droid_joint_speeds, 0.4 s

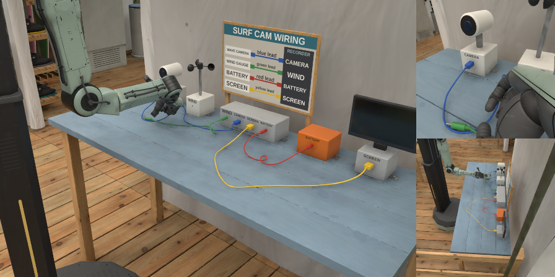R joints -14 -1 90 44 -64 -16, 469 284 841, -30 51 -81, 86 52 0, 10, tips 22 35 129, 24 77 131, 8 53 89, -13 48 79. Torso joints 747. Base. Camera -137 -1259 1491, 43 80 -42, 88 -48 0

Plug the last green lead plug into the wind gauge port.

[-0.28, -0.05, 0.04, -0.26, 0.19, 0.15, 0.91, 0.000, 0.000, 0.000, 0.000, 0.000, 0.000, 0.000, 0.000, 0.000, 0.000, 0.000, 0.000, 0.000, 0.000, 0.000, 0.000]
